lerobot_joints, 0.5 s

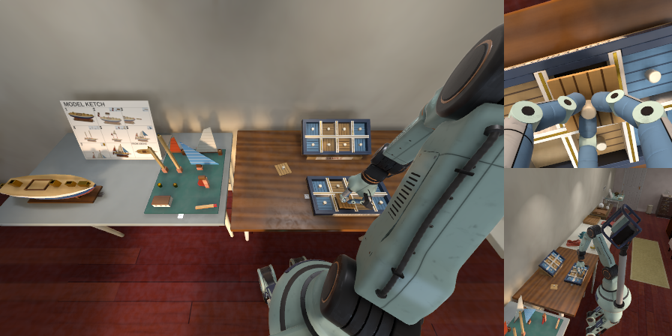R joints 46 26 125 15 30 -92, 240 -266 65, -4 9 -100, 85 52 1, 9, tips 0 -12 146, 11 6 146, -12 6 146. Torso joints 274. Base. Camera 43 193 713, 56 -14 -82, -24 -97 0
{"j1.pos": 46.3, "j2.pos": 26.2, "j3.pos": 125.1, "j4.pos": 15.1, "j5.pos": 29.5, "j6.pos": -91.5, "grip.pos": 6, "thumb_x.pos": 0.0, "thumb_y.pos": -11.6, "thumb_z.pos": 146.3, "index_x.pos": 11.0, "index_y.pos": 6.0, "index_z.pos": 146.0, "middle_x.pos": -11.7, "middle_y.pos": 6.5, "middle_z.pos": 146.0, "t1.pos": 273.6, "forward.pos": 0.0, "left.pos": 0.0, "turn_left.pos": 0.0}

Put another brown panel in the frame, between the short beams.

{"j1.pos": 45.5, "j2.pos": 28.3, "j3.pos": 125.0, "j4.pos": 13.7, "j5.pos": 26.4, "j6.pos": -90.1, "grip.pos": 0, "thumb_x.pos": 0.0, "thumb_y.pos": -1.3, "thumb_z.pos": 141.2, "index_x.pos": -1.1, "index_y.pos": -1.0, "index_z.pos": 138.2, "middle_x.pos": 0.4, "middle_y.pos": -0.7, "middle_z.pos": 138.3, "t1.pos": 273.6, "forward.pos": 0.0, "left.pos": -0.1, "turn_left.pos": 0.0}
